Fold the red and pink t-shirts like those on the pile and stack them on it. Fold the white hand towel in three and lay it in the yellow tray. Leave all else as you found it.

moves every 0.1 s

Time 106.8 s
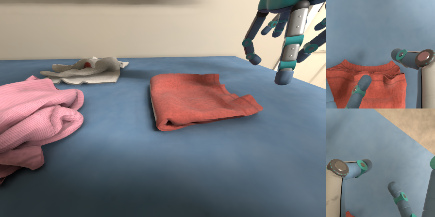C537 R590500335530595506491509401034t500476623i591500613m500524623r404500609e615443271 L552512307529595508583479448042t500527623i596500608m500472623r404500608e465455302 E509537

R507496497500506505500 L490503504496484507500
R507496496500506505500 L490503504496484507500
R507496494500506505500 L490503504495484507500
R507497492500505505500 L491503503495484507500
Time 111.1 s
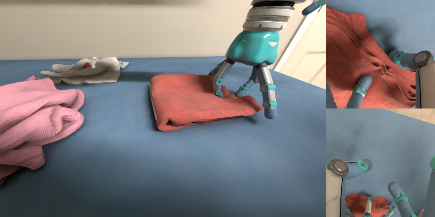C537 R599497318501600500458500409034t500476623i591500613m500524623r404500609e631444253 L540533310495600499598505520036t500523623i596500608m500474623r404500608e474466298 E509537

Lt500494500m500504501
Lt500495500m500505500
Lt500495500m500505500
Lt500495500m500505500
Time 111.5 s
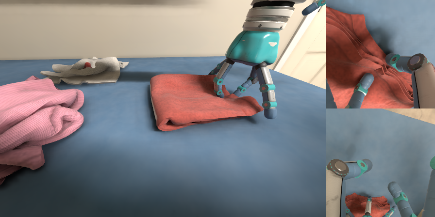C537 R599497318501600500458500409034t500476623i591500613m500524623r404500609e631444253 L540534311495600499598505520026t500517623i596500608m500478623r404500608e474466298 E509537

L500501499t500495500m500505500
L500501499t500495500
L500502499t500494499m500505500
Lt500494499
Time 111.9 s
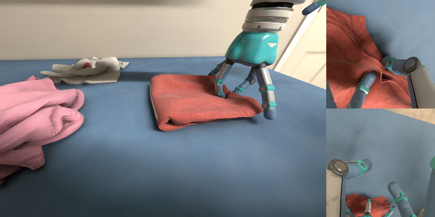C537 R599497318501600500458500409034t500476623i591500613m500524623r404500609e631444253 L540534311495600499598505520016t500511623i596500608m500481623r404500608e474467298 E509537

Lt500495500m500499500
Lt500496500m500499500
Lt500496500
Lt500495500m500499501
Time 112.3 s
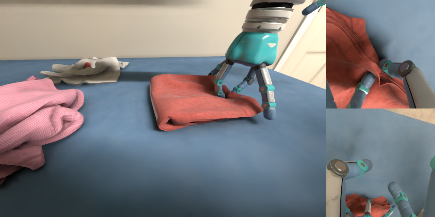C537 R599497318501600500458500409034t500476623i591500613m500524623r404500609e631444253 L540534311495600499598505520012t500505623i596500608m500480622r404500608e474467298 E509537

Lt500495500m500499501
Lt500495500
L500502499t500498499m500501500
Lt500490493i498500502m500515493r501500501
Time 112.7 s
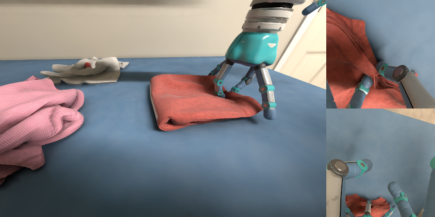C537 R599497318501600500458500409034t500476623i591500613m500524623r404500609e631444253 L540534311495600499598505520007t500501623i596500608m500480622r404500608e474467298 E509537

Lt500481485i495500504m500529483r503500503
Lt500477480m500534475r505500504
Li495500504m500532477r505500504
L501501499i495500504r505500504
